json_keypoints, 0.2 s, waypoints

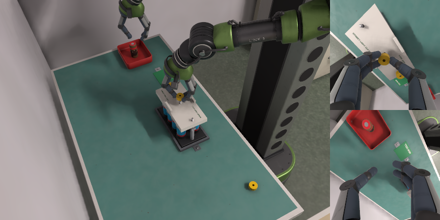R 368 -287 900, 0 0 -100, -85 53 0, 34, tips 0 -26 145, 12 25 147, -12 25 147. L 347 32 855, 0 1 -100, 75 -66 -1, 16, tips 0 17 145, 12 -17 146, -12 -16 146. Base. Camera 635 618 1557, -24 -60 -76, -90 43 -6
{"right": {"points": [367.8, -286.8, 1020.4, 390.5, -301.3, 900.4, 344.9, -272.7, 900.4], "thumb": [0.0, -25.8, 145.5], "index": [11.5, 24.9, 147.0], "middle": [-11.5, 25.2, 146.9]}, "left": {"points": [347.6, 30.4, 975.4, 360.7, 20.1, 855.2, 333.5, 44.1, 855.6], "thumb": [0.0, 16.9, 144.6], "index": [11.5, -17.1, 146.1], "middle": [-11.5, -16.0, 146.2]}, "base": [0.0, 0.0, 0.000]}

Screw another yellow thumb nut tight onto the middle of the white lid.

{"right": {"points": [367.8, -286.5, 1020.5, 390.4, -301.0, 900.5, 345.0, -272.5, 900.5], "thumb": [0.0, -26.1, 145.5], "index": [11.5, 24.8, 147.1], "middle": [-11.5, 25.2, 147.0]}, "left": {"points": [347.0, 29.2, 970.0, 355.2, 22.9, 850.0, 338.8, 37.1, 850.1], "thumb": [0.0, 6.4, 141.1], "index": [11.5, -8.1, 143.1], "middle": [-11.5, -7.2, 143.3]}, "base": [0.1, -0.1, 0.000]}
